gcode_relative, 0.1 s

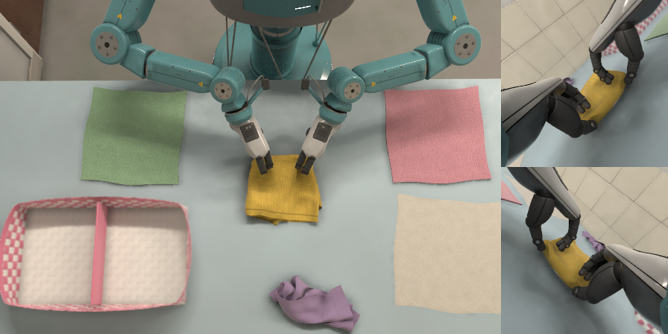R 520 -45 814, 21 18 -96, 90 34 26, 25, tips 15 27 124, 21 67 125, 4 67 125. L 520 56 815, 22 -17 -96, -91 32 -27, 26, tips 15 -26 124, 21 -68 125, 4 -67 125. Base. Camera 837 -69 2042, -23 -1 -97, -1 100 0

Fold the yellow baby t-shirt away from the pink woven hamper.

T1 G91 G1 X0.2 Y-0.2 Z4.6 A-0.2 B0.8 C0.0 S24.6
T2 G91 G1 X0.2 Y-0.2 Z4.7 A0.1 B0.7 C0.0 S24.6
